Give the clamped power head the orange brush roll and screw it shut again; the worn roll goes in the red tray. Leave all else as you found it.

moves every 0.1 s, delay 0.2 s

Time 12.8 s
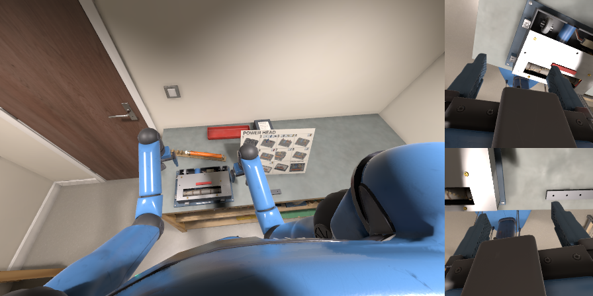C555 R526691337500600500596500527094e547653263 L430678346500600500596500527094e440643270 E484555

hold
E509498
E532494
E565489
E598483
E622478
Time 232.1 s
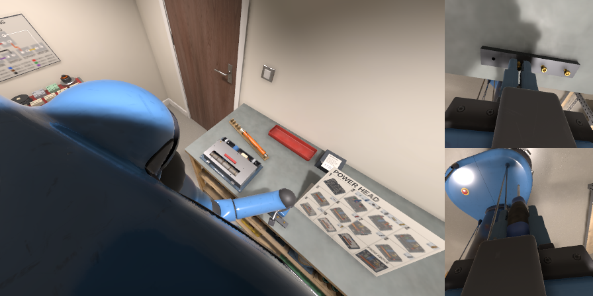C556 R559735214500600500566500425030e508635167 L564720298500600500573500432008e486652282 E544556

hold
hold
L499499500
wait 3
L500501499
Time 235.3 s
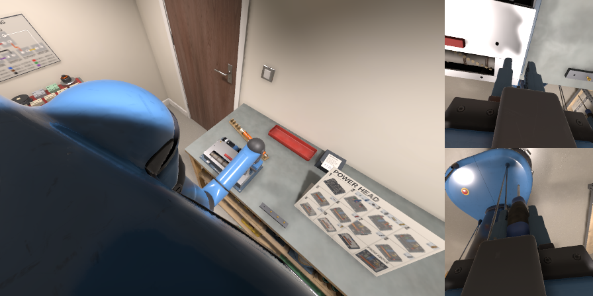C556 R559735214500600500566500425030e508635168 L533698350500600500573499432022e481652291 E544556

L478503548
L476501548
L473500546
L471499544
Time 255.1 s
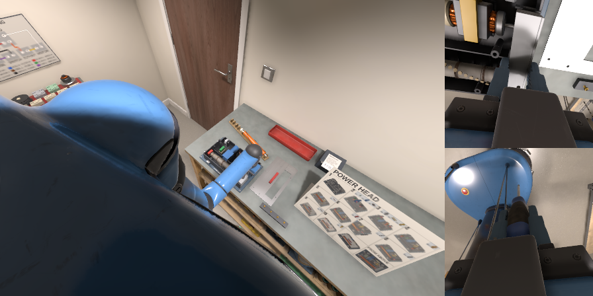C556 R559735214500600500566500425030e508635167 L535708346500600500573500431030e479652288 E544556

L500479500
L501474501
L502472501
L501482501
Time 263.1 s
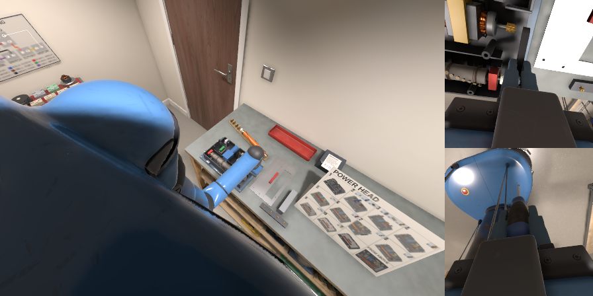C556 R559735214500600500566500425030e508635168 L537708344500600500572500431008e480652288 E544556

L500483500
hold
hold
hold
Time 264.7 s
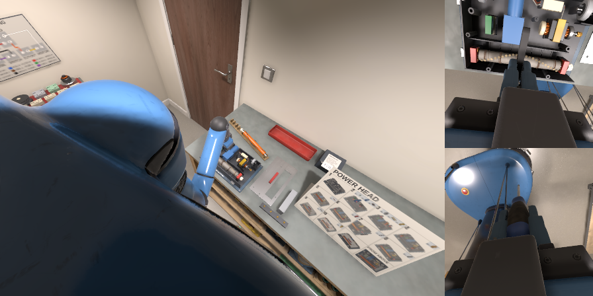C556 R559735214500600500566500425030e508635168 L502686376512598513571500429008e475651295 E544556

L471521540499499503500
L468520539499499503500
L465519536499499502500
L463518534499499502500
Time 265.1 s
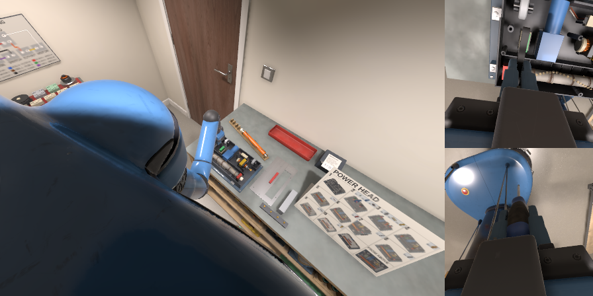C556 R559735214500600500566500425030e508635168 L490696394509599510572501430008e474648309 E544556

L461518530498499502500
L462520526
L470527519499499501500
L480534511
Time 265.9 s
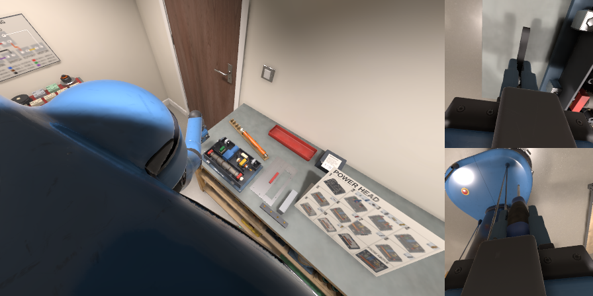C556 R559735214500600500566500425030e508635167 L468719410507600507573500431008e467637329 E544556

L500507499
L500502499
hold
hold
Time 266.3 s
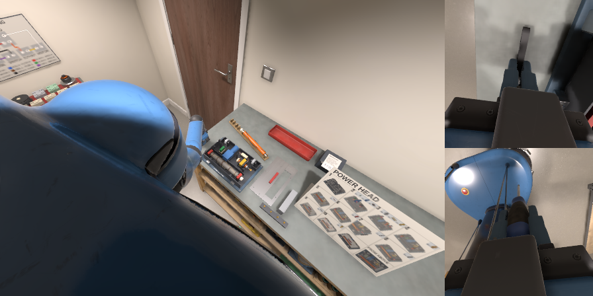C556 R559735214500600500566500425030e508635168 L468723410507600507573500431008e467636331 E544556

L500500500500500500515
hold
hold
hold
hold
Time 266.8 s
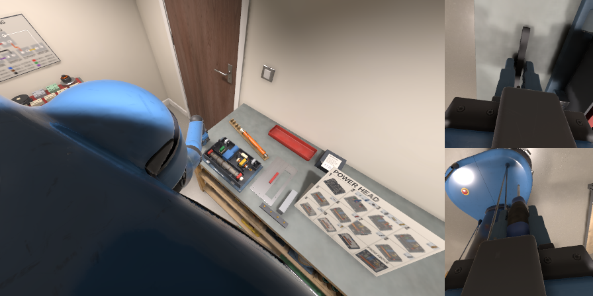C556 R559735214500600500566500425030e508635168 L468723410507600507573500431023e467636331 E544556

hold
L500495500
L500488500
L500482500
L500478500
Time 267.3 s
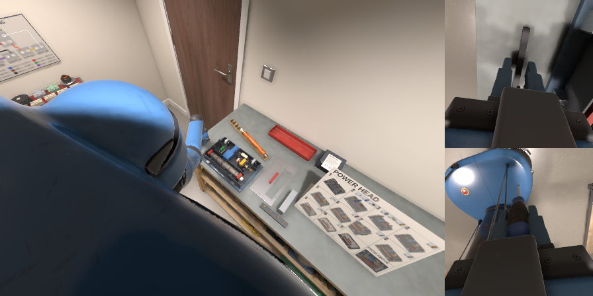C556 R559735214500600500566500425030e508635167 L468721410507600507573500431023e467637330 E544556

L500482500
L500492499
L500498499499500500500
hold
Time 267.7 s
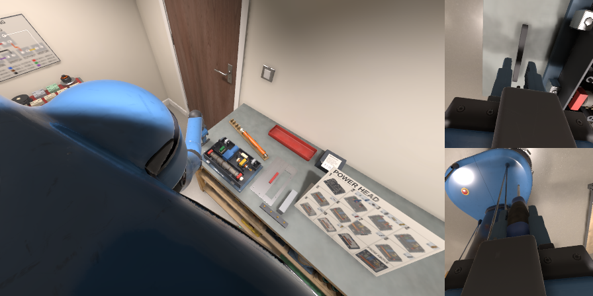C556 R559735214500600500566500425030e508635168 L468714410507600507573500431023e468639327 E544556

L500500501
hold
hold
L502479499500501500521
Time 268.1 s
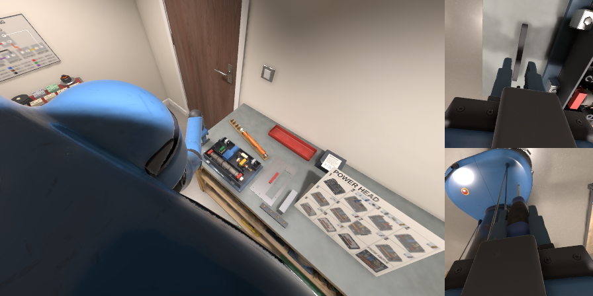C556 R559735214500600500566500425030e508635167 L468714410507600507573500431023e468638328 E544556

L506461498500503500500
L515466494500507501500
L524481488500512501500
L531493483500516501500
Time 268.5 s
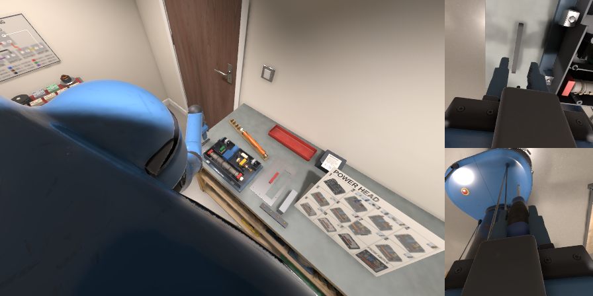C556 R559735214500600500566500425030e508635167 L471703409506600507569500428044e469640325 E544556

L534499481499518501500
L535501478499518501500
L534502477500518501500
L532502476500519501500
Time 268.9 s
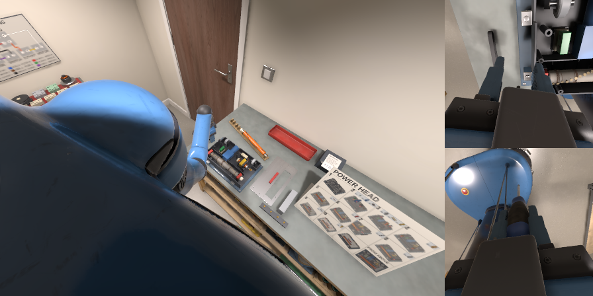C556 R559735214500600500566500425030e508635167 L485701400506600505548501412044e474644318 E544556

L530502475500519501500
L529502474500519501500
L528501473499519501500
L526500472499518501500
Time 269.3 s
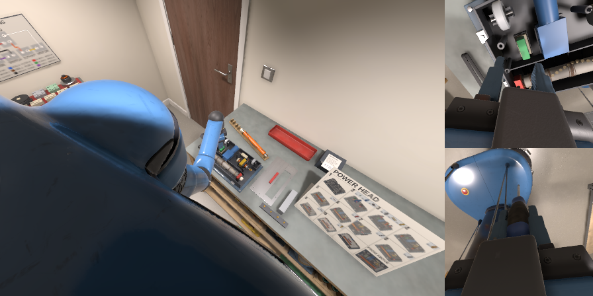C556 R559735214500600500566500425030e508635168 L499702389505600503521502402044e477647310 E544556

L524500471500518501500
L523500470500519501500
L521499470500519501500
L519499469500519501500
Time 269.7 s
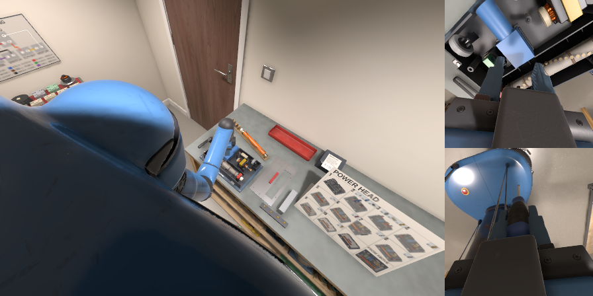C556 R559735214500600500566500425030e508635167 L510702377504600502492502400044e479650301 E544556

L518499469499519501500
L516498469499519501500
L514498469500518501500
L512498468500518501500
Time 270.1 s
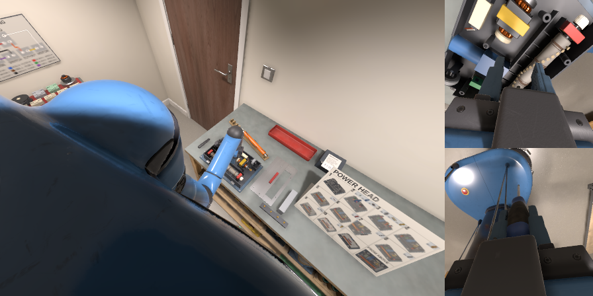C556 R559735214500600500566500425030e508635168 L518701363502600501463501407044e478652293 E544556

L511498468499519501500
L510499469499518501500
L507503473499516500500
L504516482500510500500
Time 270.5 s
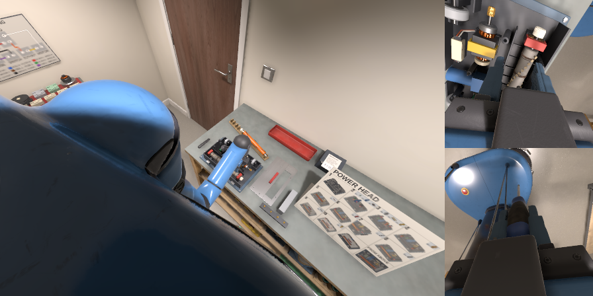C556 R559735214500600500566500425030e508635168 L523701349500600500439500421044e475653286 E544556

L502527492500505500500
L500528498
L500521500
L500511500
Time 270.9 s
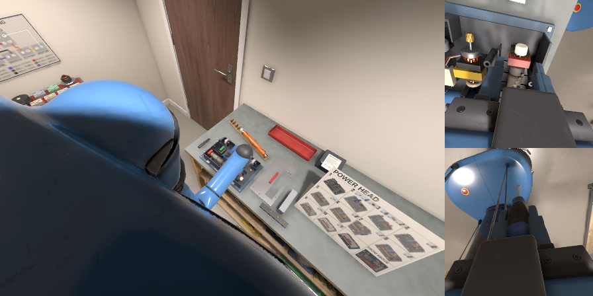C556 R559735214500600500566500425030e508635168 L524710344500600500431500428044e473653282 E544556

hold
hold
L500500500500500500460
L500500500500500500460
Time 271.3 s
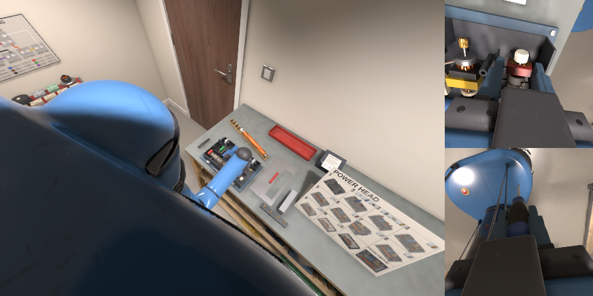C556 R559735214500600500566500425030e508635168 L524713344500600500431500428044e473653282 E544556

L500500500500500500460
hold
L500500500500500500460
L500499500500500500490
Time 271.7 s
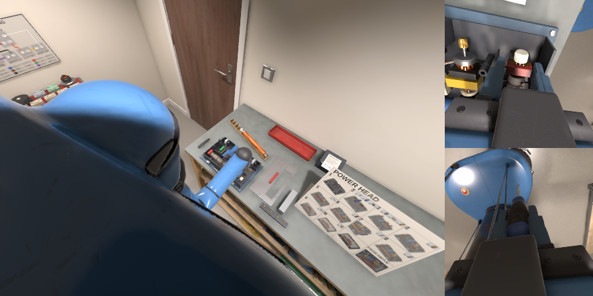C556 R559735214500600500566500425030e508635168 L524713344500600500431500428036e473653282 E544556

L500499500500500500490
L500499500500500500490
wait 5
L500495500
L500490500
L500485500
L500481500
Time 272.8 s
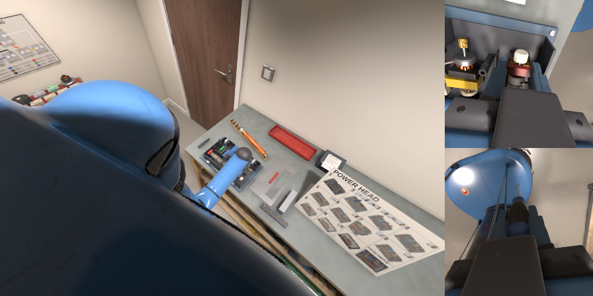C556 R559735214500600500566500425030e508635167 L524712344500600500431500427036e473653282 E544556

L500477500
L500477500
L500486500
hold
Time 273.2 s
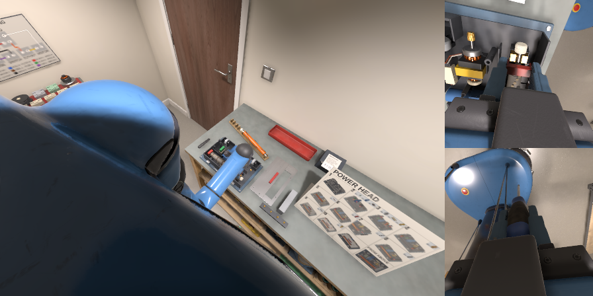C556 R559735214500600500566500425030e508635168 L524703344500600500431500427036e474653283 E544556

hold
hold
L509500478
L518501456
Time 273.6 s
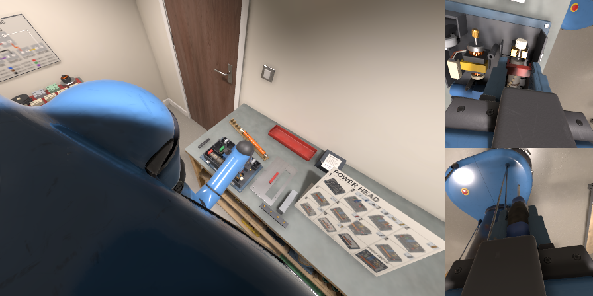C556 R559735214500600500566500425030e508635168 L524701344500600500431500427036e474653283 E544556

L518505451
L513511457
L508526471
L503539485
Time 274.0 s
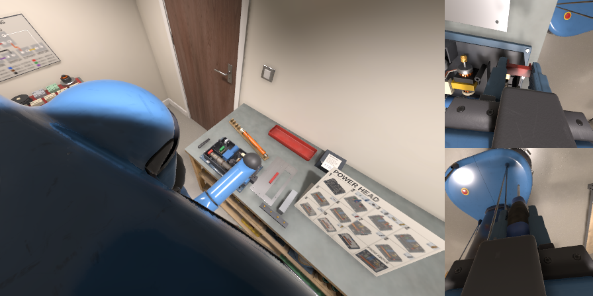C556 R559735214500600500566500425030e508635168 L531703325499600501431500428036e468653277 E544556

L500542494
L499538498
L499528499
L500516500
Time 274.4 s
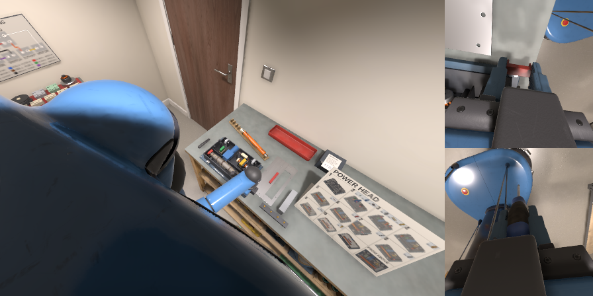C556 R559735213500600500566500425030e508635167 L532720321500600500431499428036e467653276 E544556

L500507500
hold
hold
hold
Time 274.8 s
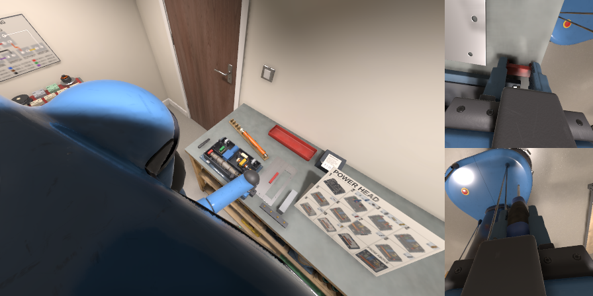C556 R559735214500600500566500425030e508635168 L532725321500600500431500428036e467653276 E544556

L500500500500500500513
hold
hold
hold
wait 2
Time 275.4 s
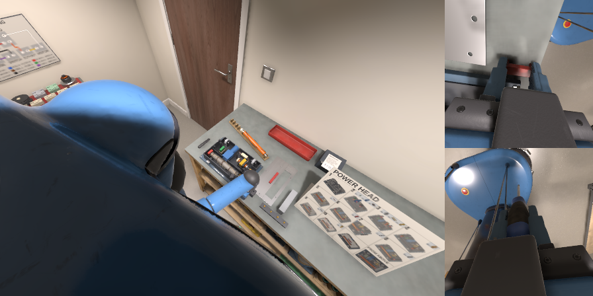C556 R559735214500600500566500425030e508635168 L532725321500600500431500428046e467653276 E544556

L500498500
L500492500
L500485500
L500481500
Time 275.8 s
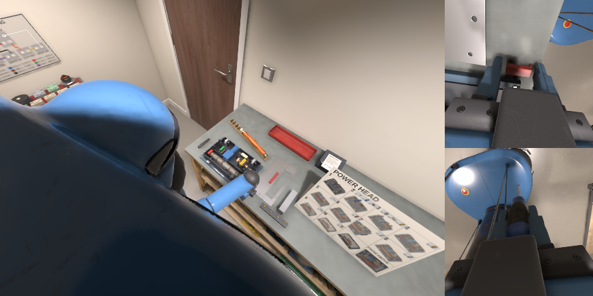C556 R559735214500600500566500425030e508635168 L532724321500600500431500428049e467653276 E544556

L499481500
L499488500
L500496500
hold
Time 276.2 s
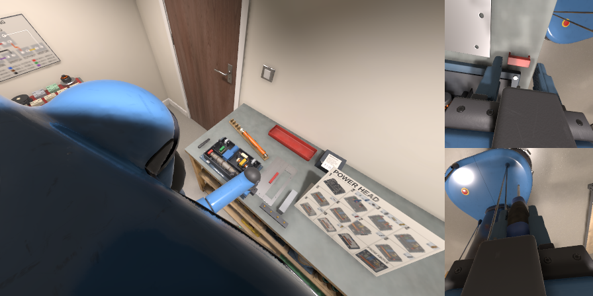C556 R559735214500600500566500425030e508635168 L532716321500600500431500427049e466653276 E544556

hold
L501479501500500500495
L500459504
L497462513
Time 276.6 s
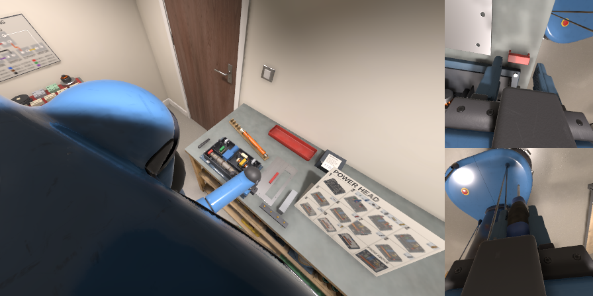C556 R559735214500600500566500425030e508635167 L532712321500600500431500427049e466653276 E544556

L494475524
L490487536
L486496544
L482500547
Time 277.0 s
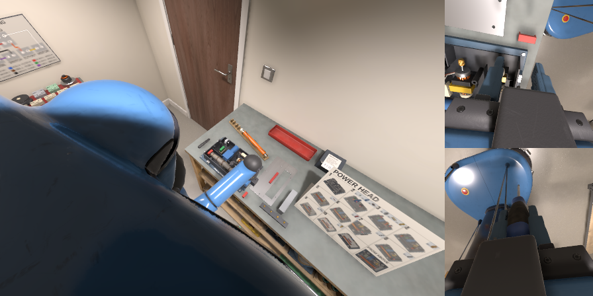C556 R559735214500600500566500425030e508635168 L529700331500600500431500427044e470653279 E544556

L478501547
L474501545
L472500543
L469500541
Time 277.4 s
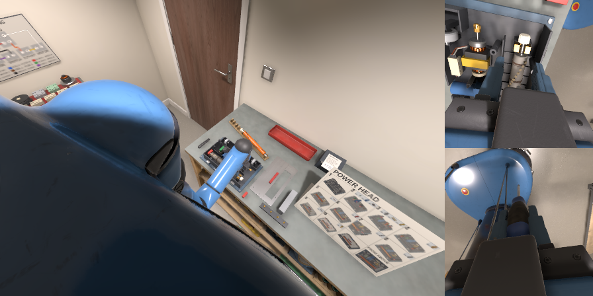C556 R559735214500600500566500425030e508635167 L520701351500600499431500427044e475653286 E544556

L466500540
L463499538
L461498535
L459498532
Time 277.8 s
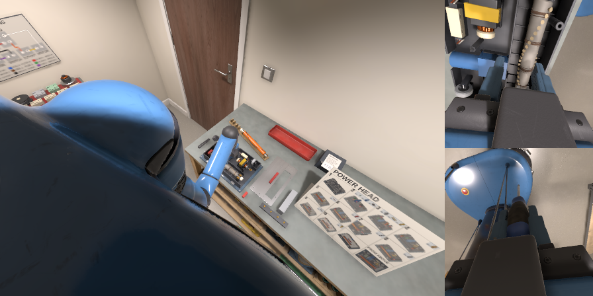C556 R559735214500600500566500425030e508635168 L505701369500600499431500427044e476651295 E544556

L458499529
L458502525
L463506520
L478518512
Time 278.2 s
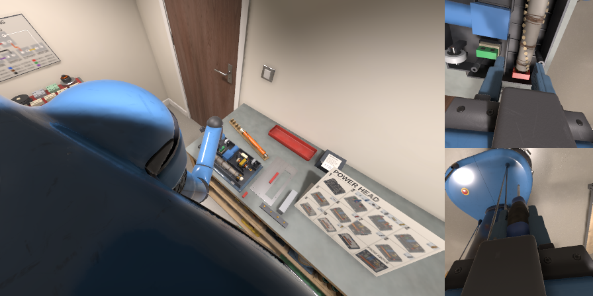C556 R559735214500600500566500425030e508635168 L487701381501600499431500427044e474650303 E544556

L492528503
L499526500
L501519500
L501510500
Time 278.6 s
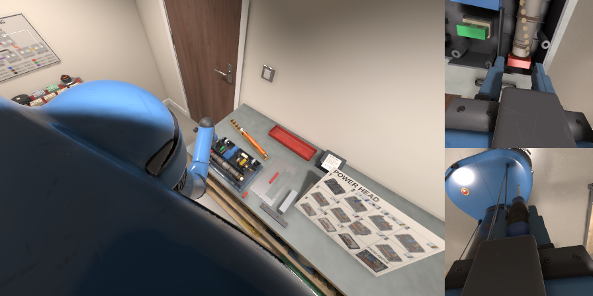C556 R559735214500600500566500425030e508635167 L481710384500600499431500428044e473649305 E544556

hold
hold
L500500500500500500460
L500500499500500500460
L500499500500500500460
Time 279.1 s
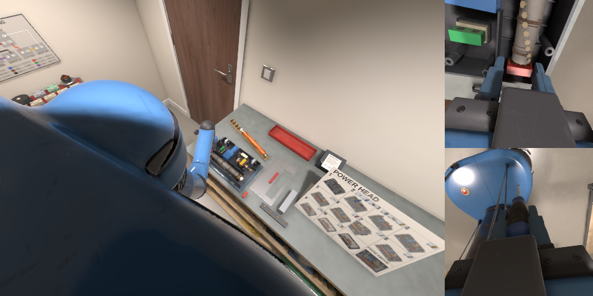C556 R559735214500600500566500425030e508635168 L481713385500600500431500427044e473649305 E544556

hold
L500500500
L501500500501500500463
hold
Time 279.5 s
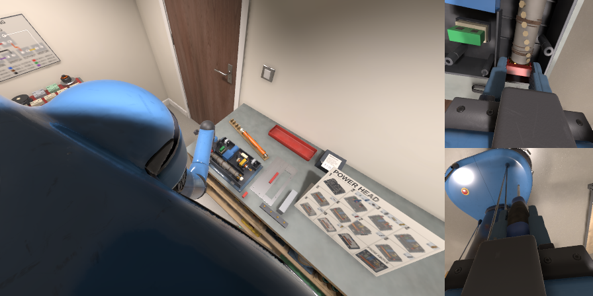C556 R559735214500600500566500425030e508635168 L481713385500600500431500427036e473649305 E544556

hold
hold
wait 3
L501496500
L501491500
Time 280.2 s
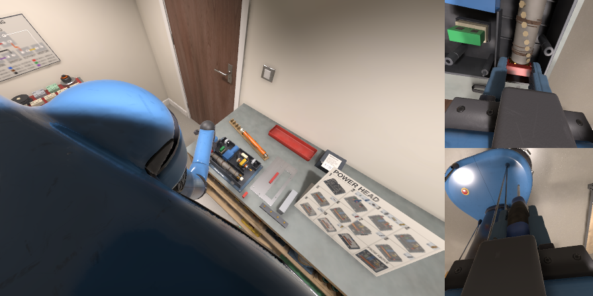C556 R559735214500600500566500425030e508635168 L481713384500600500431500427036e473649305 E544556

L500483500
L500480500
L500477500
L500478500
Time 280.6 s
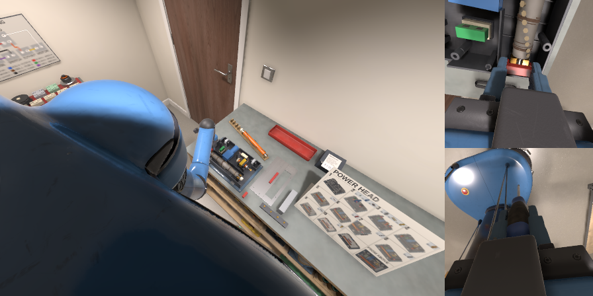C556 R559735214500600500566500425030e508635168 L481707385500600501431500427036e473649305 E544556

L499486500
hold
L500499500
hold
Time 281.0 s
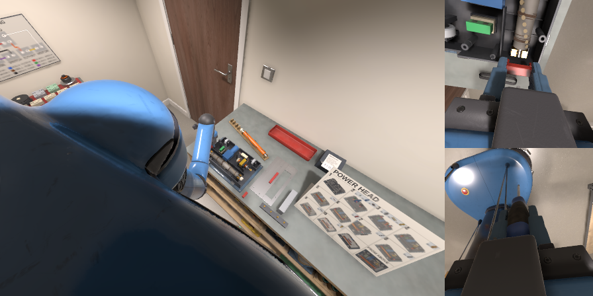C556 R559735214500600500566500425030e508635167 L481700385500600500431500427036e473649305 E544556

L499500500500498500500
L493500504500487500500
L486500507500476500500
L483500509500471500500
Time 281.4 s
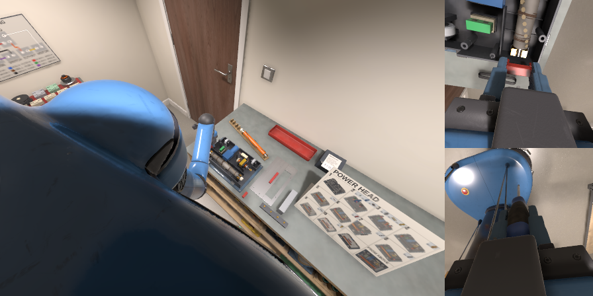C556 R559735214500600500566500425030e508635168 L480701385500600500438500422036e472649306 E544556

L482500509500470500500
L483500508500470500500
L483500507500470500500
L482500507500470500500
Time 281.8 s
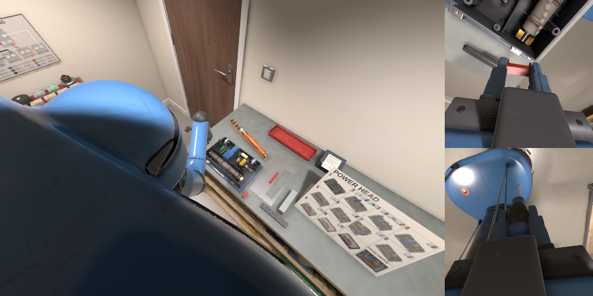C556 R559735214500600500566500425030e508635167 L472701389500600500478500402036e471648309 E544556

L481500507500470500500
L481500506500471500500
L482501506500472500500
L483503506500472500500
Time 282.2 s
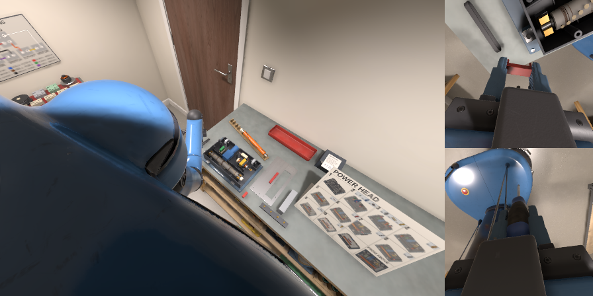C556 R559735214500600500566500425030e508635168 L464701392500600500524500403036e468647312 E544556

L483505505500473500500
L484508505500475500500
L486513505500478500500
L490525503500485501500
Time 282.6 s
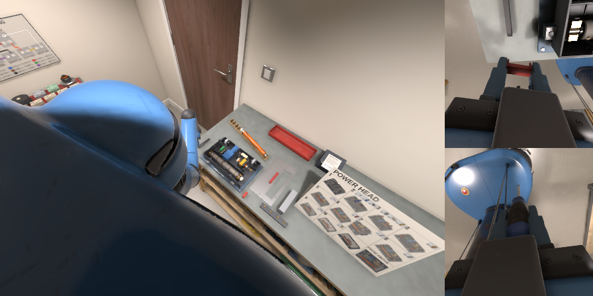C556 R559735214500600500566500425030e508635168 L457703394501600500561500421036e466645315 E544556

L494536501500492501500
L497537500501496500500
L499533499501499500500
L500524498
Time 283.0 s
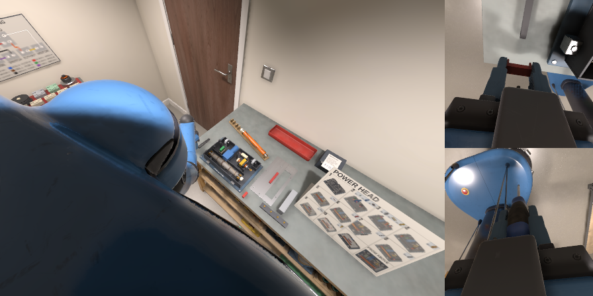C556 R559735214500600500566500425030e508635168 L454717395500600500573500431036e465644317 E544556

L501515499
hold
L500501500
hold
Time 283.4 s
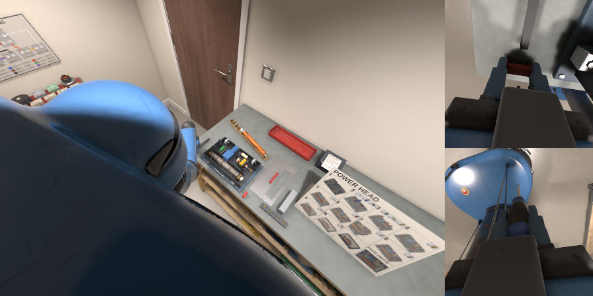C556 R559735214500600500566500425030e508635168 L454725395500600500573500431036e464644319 E544556

hold
L500500500500500500513
hold
hold
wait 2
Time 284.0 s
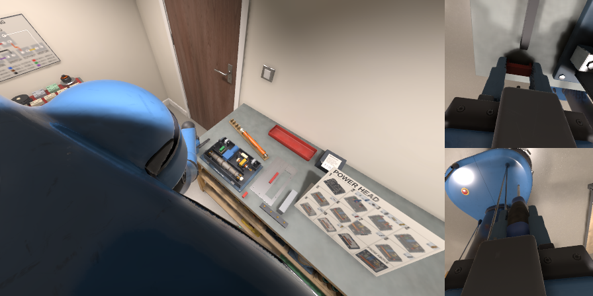C556 R559735214500600500566500425030e508635168 L454725395500600500573500431049e464644319 E544556

hold
L500496500
L500489500
L500483500
L500480499
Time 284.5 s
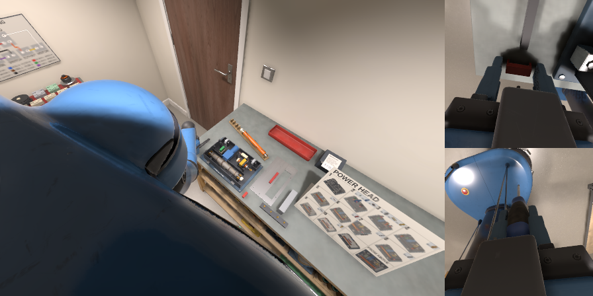C556 R559735214500600500566500425030e508635167 L454723395500600500573500431049e465644318 E544556

L500484499
L500492500
hold
hold
